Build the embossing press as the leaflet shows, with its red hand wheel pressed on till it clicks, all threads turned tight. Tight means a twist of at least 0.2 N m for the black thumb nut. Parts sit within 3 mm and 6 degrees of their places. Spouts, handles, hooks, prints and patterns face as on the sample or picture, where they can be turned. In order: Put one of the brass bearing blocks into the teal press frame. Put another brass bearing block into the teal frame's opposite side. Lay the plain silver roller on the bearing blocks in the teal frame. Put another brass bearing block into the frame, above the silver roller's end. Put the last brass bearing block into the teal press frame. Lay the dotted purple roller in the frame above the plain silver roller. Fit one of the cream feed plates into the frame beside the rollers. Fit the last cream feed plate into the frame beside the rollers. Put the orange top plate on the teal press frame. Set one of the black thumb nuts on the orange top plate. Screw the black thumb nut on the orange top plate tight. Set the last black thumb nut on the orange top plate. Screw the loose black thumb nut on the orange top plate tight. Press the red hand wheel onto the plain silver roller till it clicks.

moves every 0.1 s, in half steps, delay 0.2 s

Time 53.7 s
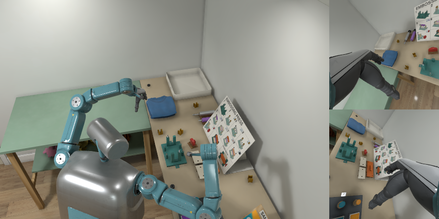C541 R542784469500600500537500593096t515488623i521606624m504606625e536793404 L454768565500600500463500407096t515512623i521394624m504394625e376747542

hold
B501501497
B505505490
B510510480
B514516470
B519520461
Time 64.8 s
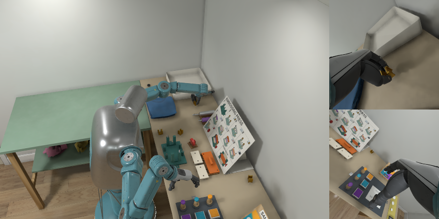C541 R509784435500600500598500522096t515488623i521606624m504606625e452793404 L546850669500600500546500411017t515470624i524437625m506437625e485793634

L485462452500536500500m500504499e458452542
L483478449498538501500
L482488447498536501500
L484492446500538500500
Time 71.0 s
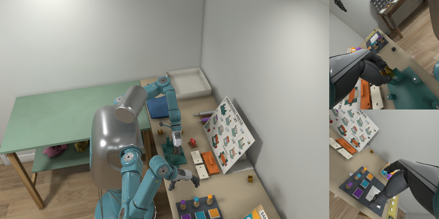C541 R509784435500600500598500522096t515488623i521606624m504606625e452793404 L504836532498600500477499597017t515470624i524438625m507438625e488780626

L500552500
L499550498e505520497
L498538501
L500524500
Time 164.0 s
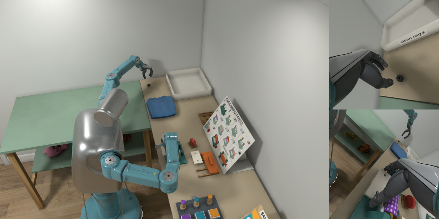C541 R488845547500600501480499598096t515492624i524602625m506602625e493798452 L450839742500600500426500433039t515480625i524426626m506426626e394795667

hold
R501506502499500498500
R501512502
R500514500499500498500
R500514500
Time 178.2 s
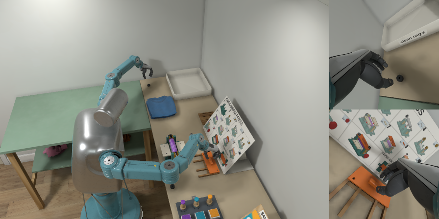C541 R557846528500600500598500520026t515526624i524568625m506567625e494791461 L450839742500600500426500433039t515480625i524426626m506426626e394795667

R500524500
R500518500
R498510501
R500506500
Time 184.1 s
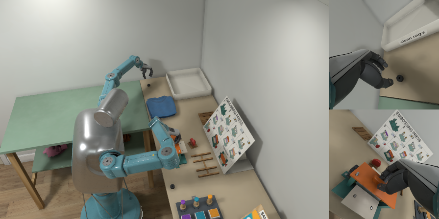C541 R500833550501600501597499523009t515535624i523559625m506558625e494778472 L450839742500600500426500433039t515480625i524426626m506426626e394795667

Rt500499500i500501500m500501500 L497536502
R500498500t500499500m500501500 L498548504
R500488500t500498500i500502500m500502500 L497546502
R500476500t500498500i500502500m500502500 L498536501
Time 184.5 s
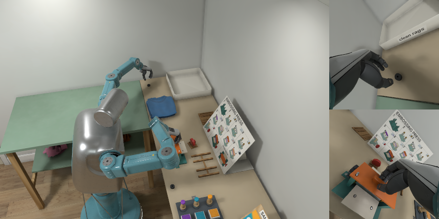C541 R500833550501600501597499523012t515533624i524560625m506560625e494778472 L450844742500600500426500433038t515479625i524427626m506427626e394796667

R500456493500498500500t500495500i500506500m500506500 L500524500
R500446481500492500500t500490500i500511500m500511500 L500516500
R497464459500482500500t500490500i500510500m500510500e489480440 L500510500
R495490438500472500500
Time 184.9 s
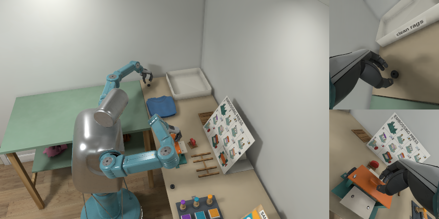C541 R500826549501600501597499524020t515529624i524564625m506564625e493776471 L450851743500600500426500433038t515479625i524427626m506427626e394798667

R495510424498464501500t500497500m500503500 L502502499
R497520420498462501500
R497522420500462500500 L500500500
R495522420500464500500
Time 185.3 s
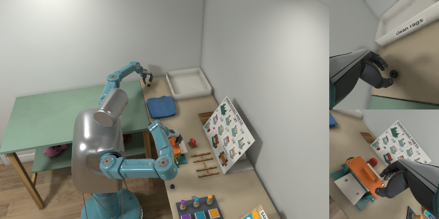C541 R500825535501600501589499545037t515521624i524572625m506573625e490775454 L450852743500600500426500433038t515479625i524427626m506427626e395798666

R495524420498464501500
R495524420498462501500
R495522420498462501500
R496522418498462501500
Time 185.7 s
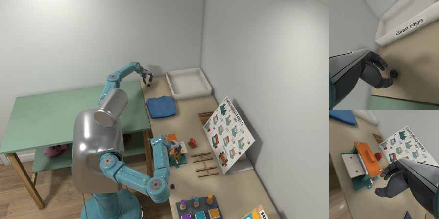C541 R499830518501600501574499567037t515521624i524573625m506573625e481784430 L450852743500600500426500433038t515479625i524427626m506427626e395798666

R497522420500462500500
R497524420500464500500
R497522423498464501500
R496520428497466499500
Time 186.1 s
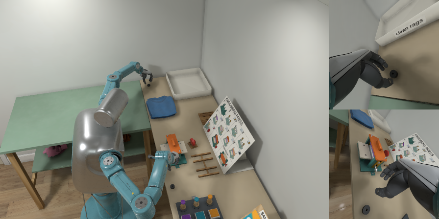C541 R498834501500600501553499585037t515521624i524573625m506573625e465791413 L450852743500600500426500433038t515479625i524427626m506427626e395798666

R498516446499474498500
R498510465500482500500
R499504484
hold
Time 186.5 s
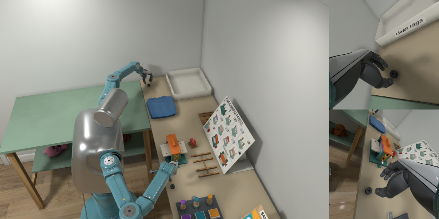C541 R497838488500600501534499594037t515521624i524573625m506573625e452794405 L450852743500600500426500433038t515479625i524427626m506427626e395798666

hold
L504506495
L509514492
L509522492
L506524494
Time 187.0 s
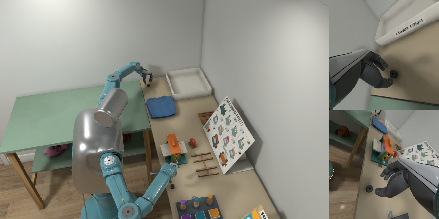C541 R497839487500600501532499595037t515521624i524573625m506573625e451795404 L450853742500600500426500433038t515479625i524427626m506427626e394798667

L503520498
L502514499
L502510499
L500506500
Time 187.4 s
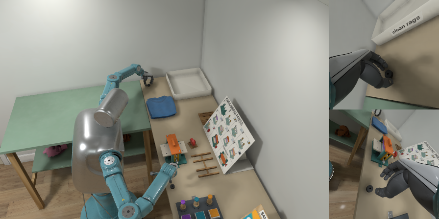C541 R497839487500600501532499595037t515521624i524573625m506573625e451795404 L451857741500600500426500433038t515479625i524427626m506427626e394799666

hold
L498500501498500501500
hold
hold
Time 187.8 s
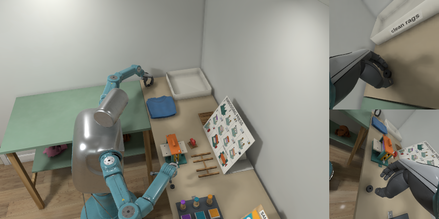C541 R497839487500600501532499595037t515521624i524573625m506573625e451795404 L451859741500600500426500433038t515479625i524427626m506427626e395800666

Lt500497500i500504500m500504500
Lt500495500i500506500m500506500
Lt500495500i500506500m500506500
Lt500495500i500506500m500506500
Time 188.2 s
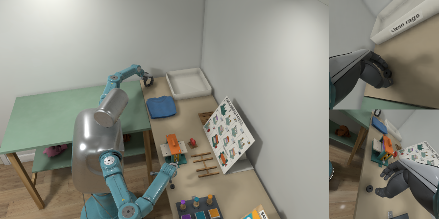C541 R497839487500600501532499595037t515521624i524573625m506573625e451795404 L451859741500600500426499433036t515479625i524428626m506428626e395800666

Lt500495500i500506500m500506500
Lt500495500i500507500m500506500
Lt500500499i500504500m500503500
Lt500495499i499503499m500502499
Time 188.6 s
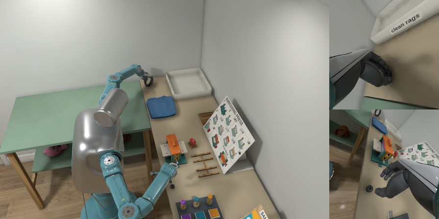C541 R497839487500600501532499595037t515521624i524573625m506573625e451795404 L451859741500600500426499433023t515473625i524435626m506435626e395800666

Lt501488497i499504498m500504498
Lt502484496i499505498m500505497
Li499506498
Li499508497m499507497
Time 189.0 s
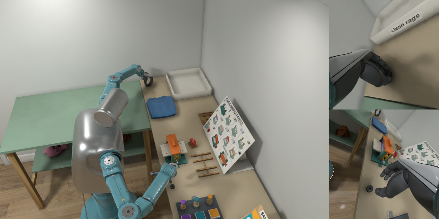C541 R497839487500600501532499595037t515521624i524573625m506573625e451795404 L451859741500600500426499433020t515473625i524438626m507437626e395800666

hold
Li499508498
hold
L502498499
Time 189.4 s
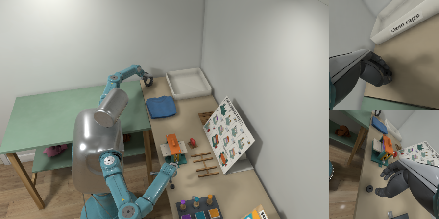C541 R497839487500600501532499595037t515521624i524573625m506573625e451795404 L451859741500600500426499433019t515471624i524437625m506438625e395800666

L500488500
L500474500
L499452498
L501432494
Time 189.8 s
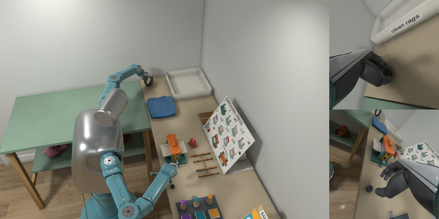C541 R497839487500600501532499595037t515521624i524573625m506573625e451795404 L451858741499600500426499433019t515471624i524437626m506438625e395800666

L506422477500498500500
L510428453500496500500
L516448427500494500500
L521470409500492500500
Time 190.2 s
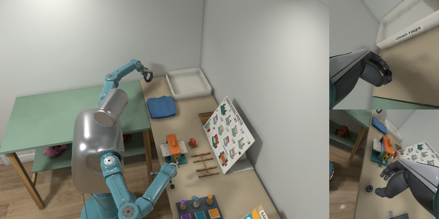C541 R497839487500600501532499595037t515521624i524573625m506573625e451795404 L452845739500600500426499433019t515471624i524437626m506438625e391796666

L524484398499492498500
L525490392499492498500
L526492394497492499500e473502496
L526492394498492501500e486504497
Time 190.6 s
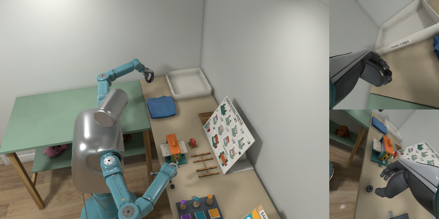C541 R497839487500600501532499595037t515521624i524573625m506573625e451795404 L456837721500600500430500429019t515471624i524437626m506438625e378794665

L526492394498490501500e494504499
L524490395497490499500
L526490394497492499500t500486496i498509497m500505498
L524492395498492501500
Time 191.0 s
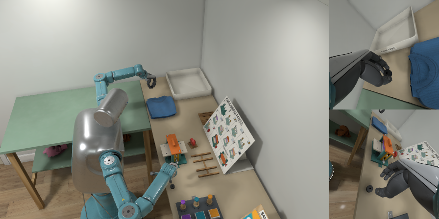C541 R497839487500600501532499595037t515521624i524573625m506573625e451794404 L461835699500600501435500424019t515471624i524437626m506438625e374795664

L524492395498492501500
L524490395500492500500
L524492395498492501500
L524492395498490501500
